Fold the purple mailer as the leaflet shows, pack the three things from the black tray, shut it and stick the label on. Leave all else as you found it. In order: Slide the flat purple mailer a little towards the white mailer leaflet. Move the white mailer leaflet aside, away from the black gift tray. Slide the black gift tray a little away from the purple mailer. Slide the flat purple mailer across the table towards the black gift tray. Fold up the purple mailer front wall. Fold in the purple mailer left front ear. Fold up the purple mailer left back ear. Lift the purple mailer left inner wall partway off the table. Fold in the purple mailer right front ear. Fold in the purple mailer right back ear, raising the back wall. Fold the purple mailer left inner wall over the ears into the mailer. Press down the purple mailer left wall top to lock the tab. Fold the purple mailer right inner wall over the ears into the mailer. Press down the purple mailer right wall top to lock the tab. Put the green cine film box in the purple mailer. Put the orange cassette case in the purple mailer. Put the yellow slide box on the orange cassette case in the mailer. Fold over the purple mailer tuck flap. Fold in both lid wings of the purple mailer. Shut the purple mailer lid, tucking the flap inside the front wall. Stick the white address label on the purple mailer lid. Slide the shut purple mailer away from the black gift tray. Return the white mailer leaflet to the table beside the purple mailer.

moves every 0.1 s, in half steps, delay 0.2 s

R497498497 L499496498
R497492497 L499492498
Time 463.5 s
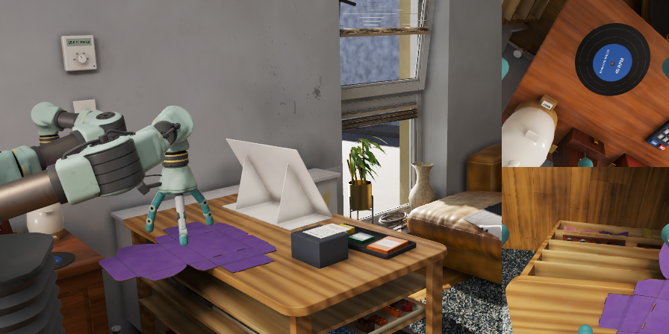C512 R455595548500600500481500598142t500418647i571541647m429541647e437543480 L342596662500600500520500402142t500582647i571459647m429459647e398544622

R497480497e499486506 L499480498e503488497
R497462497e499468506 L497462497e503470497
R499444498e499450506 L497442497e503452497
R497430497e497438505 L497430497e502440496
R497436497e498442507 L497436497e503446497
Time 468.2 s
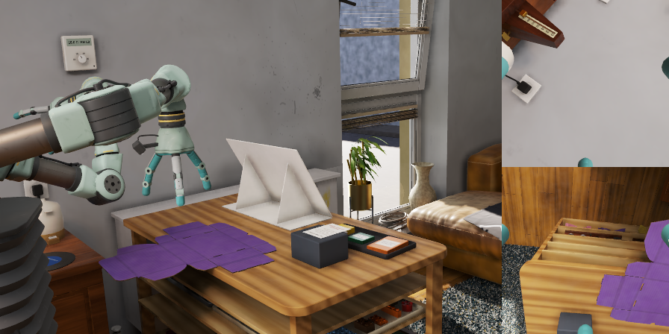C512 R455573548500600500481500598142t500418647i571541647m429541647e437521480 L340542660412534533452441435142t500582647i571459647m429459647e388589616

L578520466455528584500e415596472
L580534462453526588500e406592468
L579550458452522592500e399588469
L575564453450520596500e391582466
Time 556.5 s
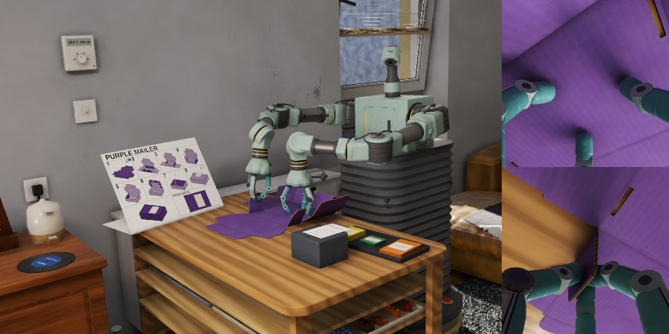C512 R498628733486598490559500419000t500490643i505503641m495503641e524563807 L538638723499600500556500417066t500543646i532479646m465478646e603583697

R520488515 Li514500503m490502502
R527486520i476486479m525485478 Li515499503
R531488521t500522485 Lt500495500i515499503
R532492523 Li516498503
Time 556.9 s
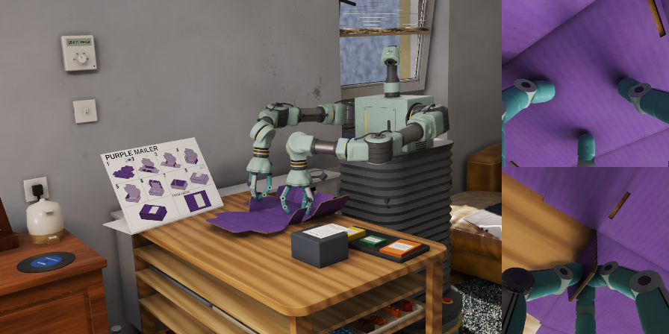C512 R500627735485598490559500419000t500490643i504503641m494503641e523562810 L538638723499600500557501418067t500541647i534479646m461479646e603583697

R533496522t500523485i477486479 Lt500500501i513497502
R535502520 Lt500502501i511496502m494500502
R537510519 Lt500504501
R532518517 Lt500505501i506497502m494499502
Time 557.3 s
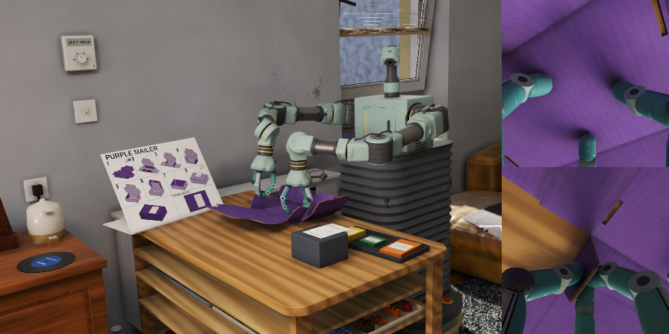C512 R503626738485598490559501419000t500490643i504503641m494502641e522561813 L538638723499600501556502417068t500536646i541481647m461480647e604583697

R530526514 Lt500506501i503498502m494498502
R526534512 Lt500507501i501498502m494497501
R522542511 Lt500508501i500498502
R518544509 Lt500509501i498498502m494496501
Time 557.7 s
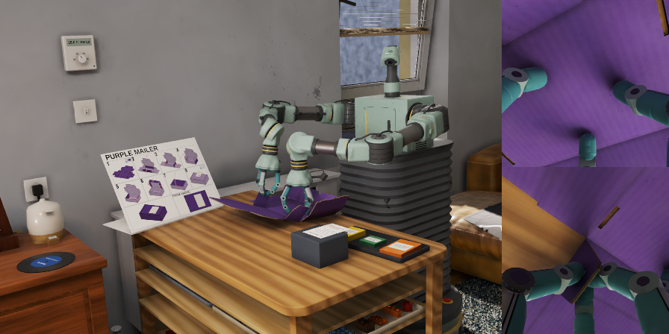C512 R508627741484598489559501419000t500490643i503503641m494502641e520560817 L538638723499600502556502417071t500537646i546480647m462481647e604583697

R512544508 Lt500511502i496498502
R509544508t500521487 Lt500511502i495498502m495495502
Lt500512502i494498502
Li493498502m496494502
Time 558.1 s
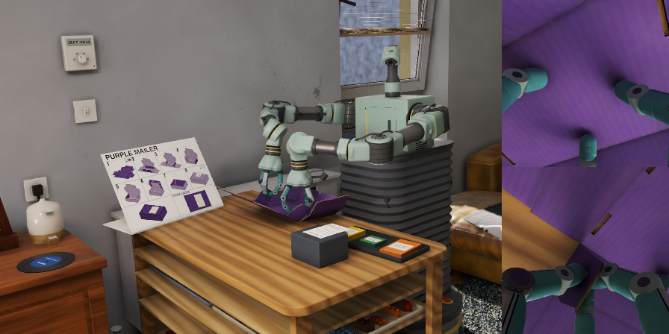C512 R510627742483598488559501419000t500491642i503505641m493503642e520561817 L538638723499600502556502417072t500539646i546480647m461481646e603583697

Lt500513502i492498502
Lt500513502i490498502
Li489498501m498493501
R502538506503502495500 Lt500513501i488497501
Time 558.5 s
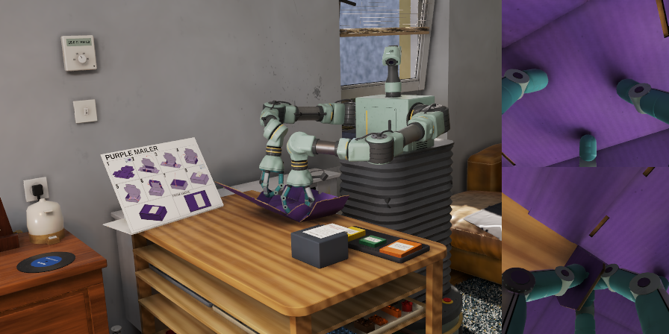C512 R510628742484598488559500419000t500492642i502505641m493504642e520561817 L538638723499600502556502417074t500541646i545480647m460480647e603583697

R508538509503512495500 Li487497500
R513540515503522495500 Li486497500m499492501
R517540520503520495500 Li485497500m500492501
R518538522 Li484497500m501492501
R515534521 Lt500510502i483497500
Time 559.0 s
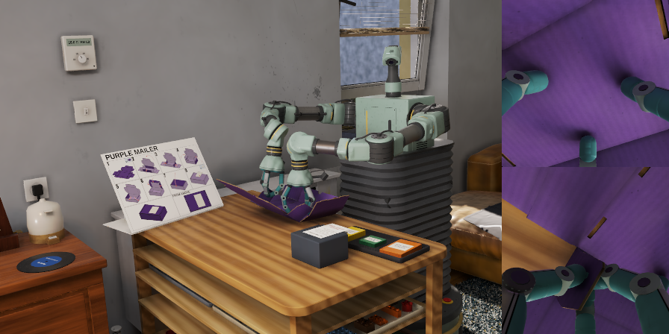C512 R511628742483598489555500417000t500492642i503505641m493504642e520561818 L538638723499600502556502417077t500545646i544479647m459480646e603583697

R514532520 Li485498500m502492502
R513528515 Lt500509502m503491502
R510526512
R508522509 Lt500507501m503493501
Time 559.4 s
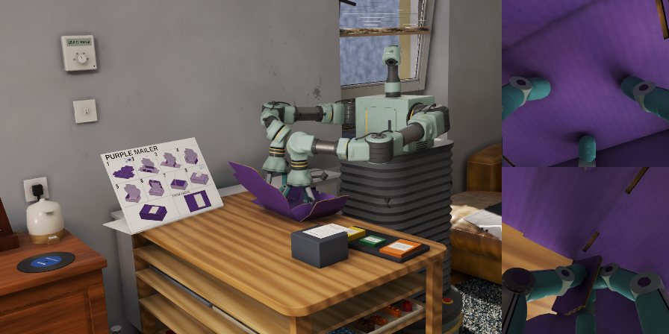C512 R514630745484598490551500414000t500492642i503505641m494504642e520562820 L538638724500600501556501417074t500545647i537477646m460478646e603583697

Ri477484479 Li493499500m503495501
Lt500506501
Lt500505501i496499501m503498501
Rm526484477 Lt500504501i498499501
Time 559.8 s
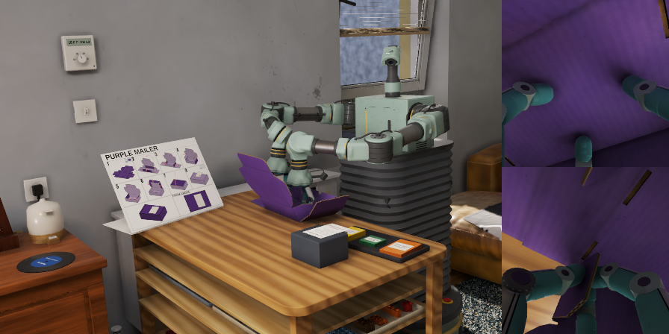C512 R515631747484598490551500414000t500492642i504505641m494505642e519563821 L538638724499600500557500418072t500546647i531476646m461474647e603583697

Li500498501m503500501
R503518500 Lt500503501i501499501m503501501
R503522500 Li502499502
R503524500t500520486 L505538493t500505501i506497502m501501501
L505524493i508497502m500501501
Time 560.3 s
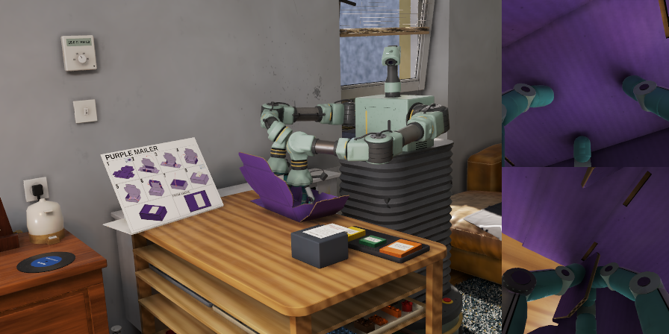C512 R515631747484598490551500414000t500492642i504505641m494505642e519563821 L538638724499600500557500418072t500546647i530476646m462474647e603583697

R500522500 L513504494t500513500i516493502m493498501
Rt500520487 L526478497t500523499i527487501m483493501
L545448501t500532497i540484498m472488499
L562414506t500518499i534487496m474489498
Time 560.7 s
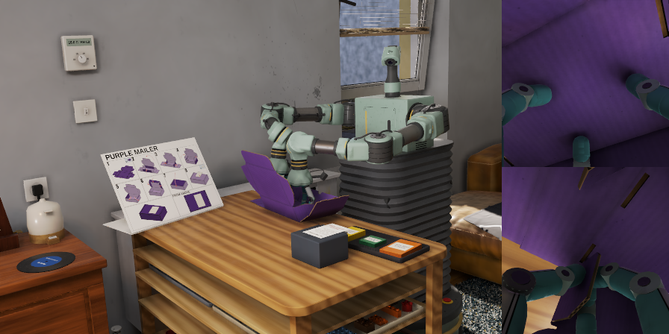C512 R515631747485598491551500414000t500492642i504505641m494505642e519563821 L539638723500600500557500418082t500554647i535473647m460472647e603583697

L575394503t500506500i512497498m488495498
L581388495t500497501i498503500m498500499
L580390481i493504501m503502500
L575392462t500498500
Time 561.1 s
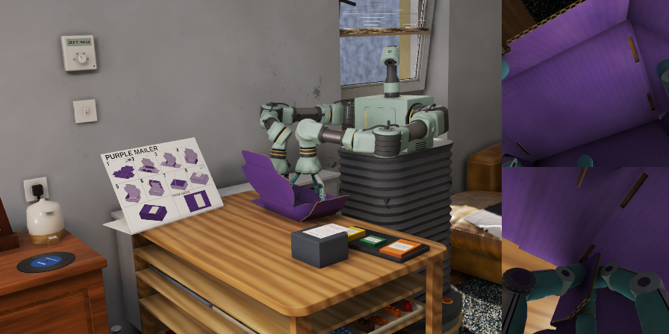C512 R515631747484598491551500414000t500492642i504505641m494505642e519563821 L548624723500600500557500418139t500576646i569460645m434462646e608576691

L572400440501504502500i498501501
L574414420502512509500t500499500
L579438404503518516500
L581460391504524523500
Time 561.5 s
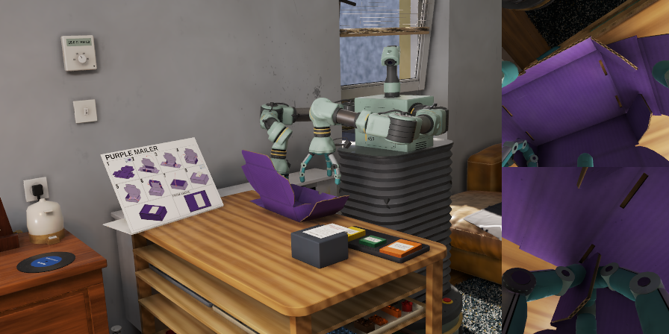C512 R515631747484598491551500414000t500492642i504505641m494505642e519563821 L560607717499600500556501417131t500573646i563463646m437463646e618565683

L584484381505528525500e649518439
L585502377503530526500
L584522379503530526500
L582540383502530527500
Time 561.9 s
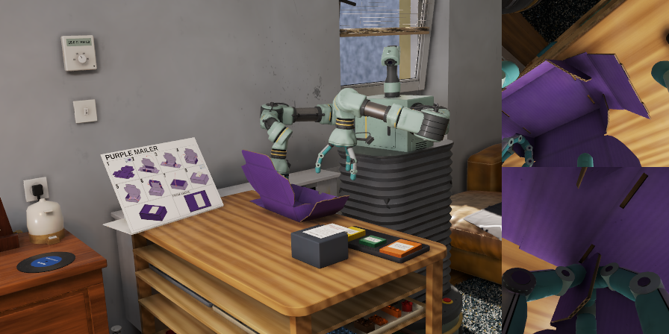C512 R515631747484598491551500414000t500492642i504505641m494505642e519563821 L573600699487599504543509410130t500573647i563463647m437463646e639562672

L574566395503528526500
L561592411503528526500
L539616437503526526500
L511630463502524524500
